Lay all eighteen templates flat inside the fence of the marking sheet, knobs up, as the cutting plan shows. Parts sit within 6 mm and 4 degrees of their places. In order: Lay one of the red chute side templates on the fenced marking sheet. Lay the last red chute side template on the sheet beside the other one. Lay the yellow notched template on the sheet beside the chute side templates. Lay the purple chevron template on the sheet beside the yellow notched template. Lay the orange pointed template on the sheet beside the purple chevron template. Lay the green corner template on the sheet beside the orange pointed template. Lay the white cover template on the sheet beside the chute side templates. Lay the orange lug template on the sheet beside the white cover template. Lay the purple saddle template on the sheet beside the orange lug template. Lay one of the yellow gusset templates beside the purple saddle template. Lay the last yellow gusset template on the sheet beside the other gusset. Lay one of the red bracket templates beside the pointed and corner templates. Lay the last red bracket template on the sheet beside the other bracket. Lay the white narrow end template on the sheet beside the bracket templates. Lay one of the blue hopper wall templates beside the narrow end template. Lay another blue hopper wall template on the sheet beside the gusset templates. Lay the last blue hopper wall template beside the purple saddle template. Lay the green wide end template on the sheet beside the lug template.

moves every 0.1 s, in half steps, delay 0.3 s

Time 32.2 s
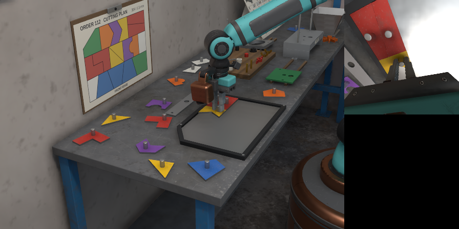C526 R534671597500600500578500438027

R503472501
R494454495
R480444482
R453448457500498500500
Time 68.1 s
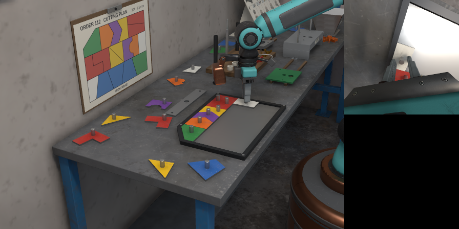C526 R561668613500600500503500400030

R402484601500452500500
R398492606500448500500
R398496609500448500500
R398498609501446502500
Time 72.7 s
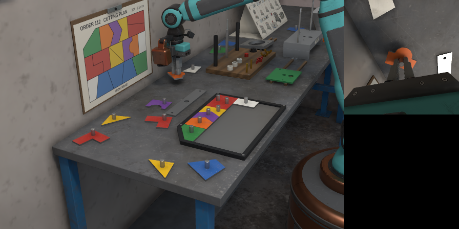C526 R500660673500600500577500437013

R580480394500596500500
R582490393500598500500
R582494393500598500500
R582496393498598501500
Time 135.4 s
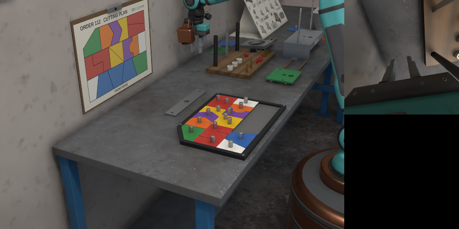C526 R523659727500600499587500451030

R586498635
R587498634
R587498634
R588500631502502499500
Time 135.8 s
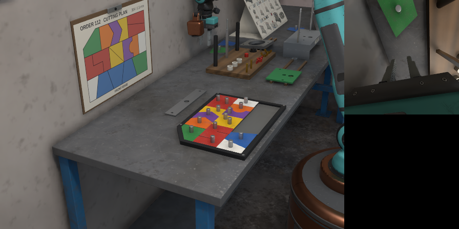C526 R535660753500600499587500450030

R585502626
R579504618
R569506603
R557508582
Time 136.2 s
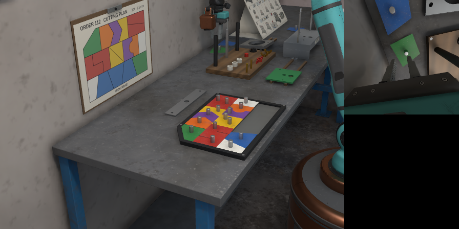C526 R551660777500600499586500449030

R541508559
R527510540
R518508522
hold
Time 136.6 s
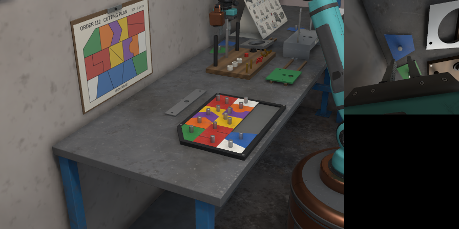C526 R562662795500600499586500449030

hold
hold
hold
hold
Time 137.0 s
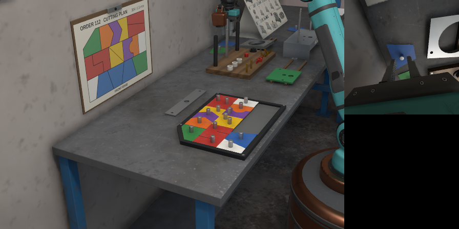C526 R565663799500600499586500449030

hold
R499496496
hold
R499496496
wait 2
R499514498
R498532497
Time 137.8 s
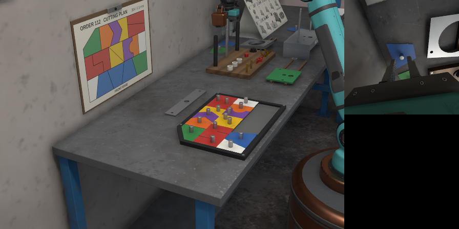C526 R565663799500600499586500449030

R498546497
R501544497
R501530497
R502518496
hold
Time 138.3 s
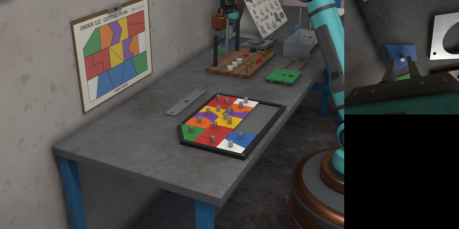C526 R564668799500600499586499449030

R502498499
hold
R502496499502500499470
hold
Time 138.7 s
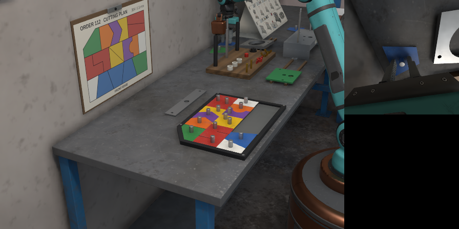C526 R564673799500600499586499449030

R501496497
hold
R501486497
R501470497
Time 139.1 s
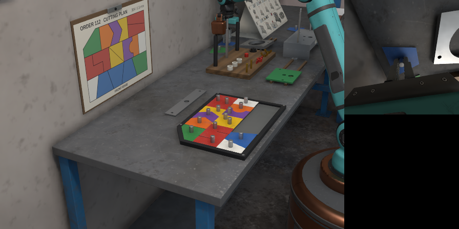C526 R564673799501600500586499449013

R502452499
R502440499
R502448499
R501466497
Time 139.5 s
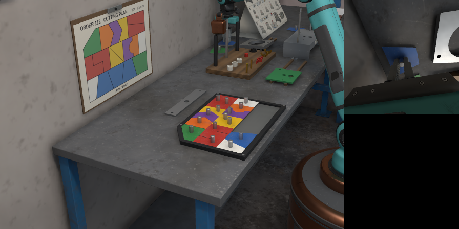C526 R564671799501600500586499449013

R501486497
hold
hold
hold
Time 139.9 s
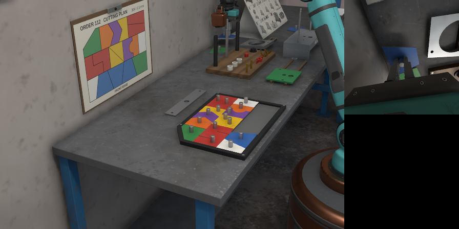C526 R564663799501600500586499449013

R496482488
R490466475
R475444442501500502500
R463432411
R451424386
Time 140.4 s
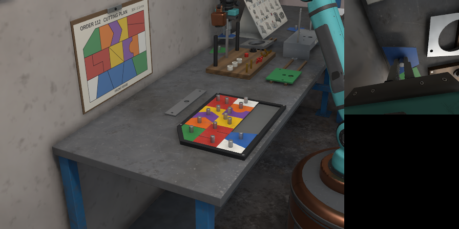C526 R564662798501600500586499449013

R445424375500502500500
R442430370
R442432367
R441434366
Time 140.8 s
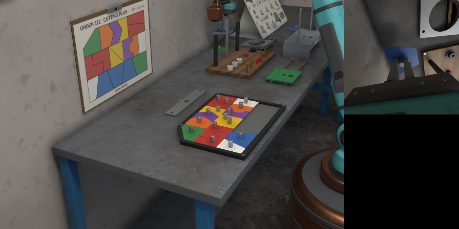C526 R556649780500600501586500449013

R441434366498500501500
R445438363
R448442361498502501500
R453450355
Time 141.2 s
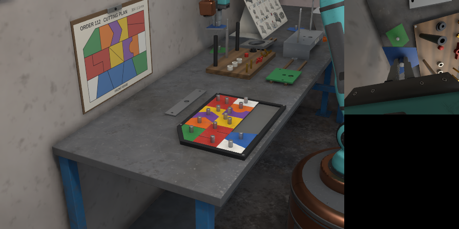C526 R547639759501600501586500448013

R460458350
R468466347
R475476344
R484486343
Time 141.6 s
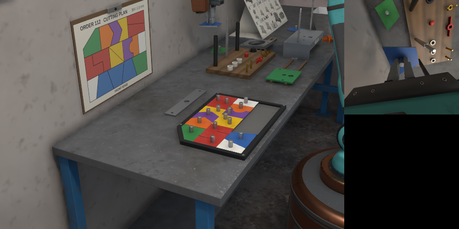C526 R537629731500600500585500448013

R492496340498502501500
R502506341
R509514341
R516524343
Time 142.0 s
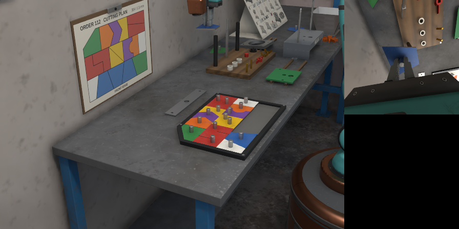C526 R534626707500600500585500448013

R520530345
R523534346
R525534346
R527534345498502501500
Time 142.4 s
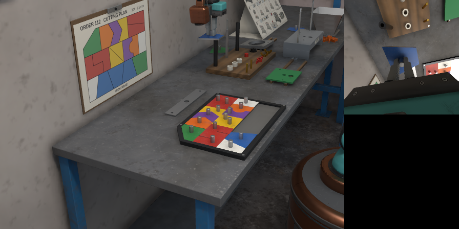C526 R536630676500600500585500447013

R527534348
R527536348
R527536348
R525536346
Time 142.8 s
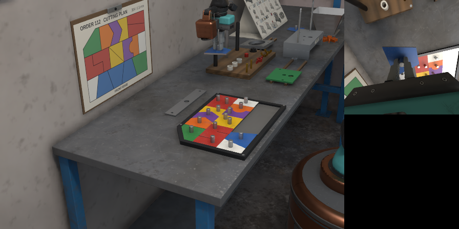C526 R540636652500600501584500446013

R525534346
R525534346497502499500
R527536348
R527536348
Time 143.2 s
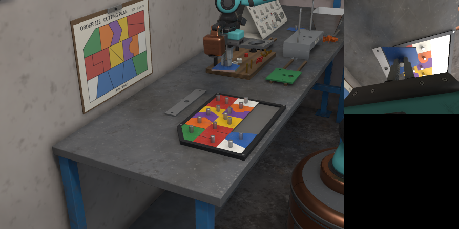C526 R545642625500600501584501446013

R527538348
R527540348
R524542352
R523540368498502501500
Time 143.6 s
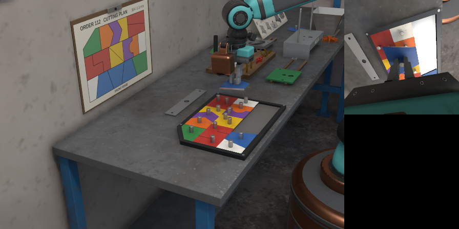C526 R550650595500600501584500445013

R520542389
R514544422
R509544453
R502540479
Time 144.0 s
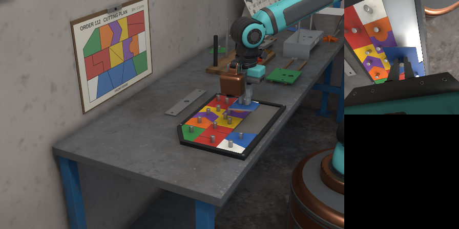C526 R554657573500600501583501445013

R503532493
R502520499
hold
hold
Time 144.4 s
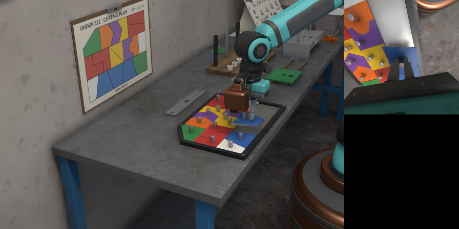C526 R555665565500600500583500444013

hold
hold
hold
R502498503
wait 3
R502506503
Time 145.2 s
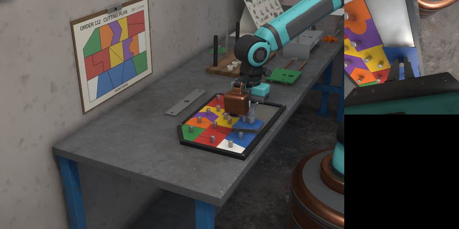C526 R555667565500600500583500445013

R502516503
R501522502
R501518502
R500512500
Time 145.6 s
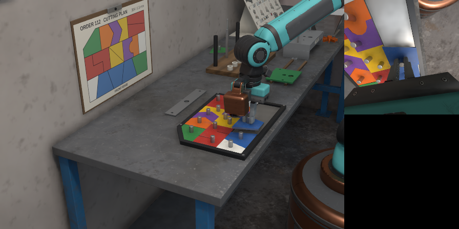C526 R555668565500600500583500445013

R497506499
hold
R499498498
R502496499500500500500
